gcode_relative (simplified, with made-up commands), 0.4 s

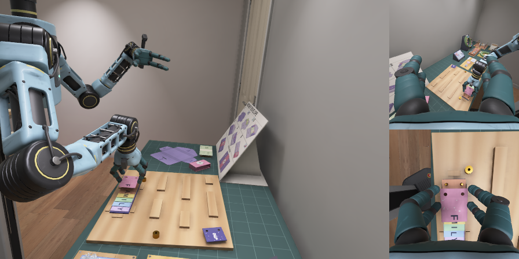R 324 -115 63, 16 32 -93, 89 -45 0, 50, tips 19 -33 131, 19 33 131, -19 34 131, -19 -34 131. L 452 76 453, 10 -98 -16, -99 -11 8, 112, tips 19 66 131, 19 -66 131, -19 -66 131, -19 66 131. Base. Camera 152 -887 481, 45 84 -29, 89 -45 7

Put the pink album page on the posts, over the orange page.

T1 G91 G1 X5.9 Y12.6 Z-4.2 A0.0 B0.0 C0.0 S50.5
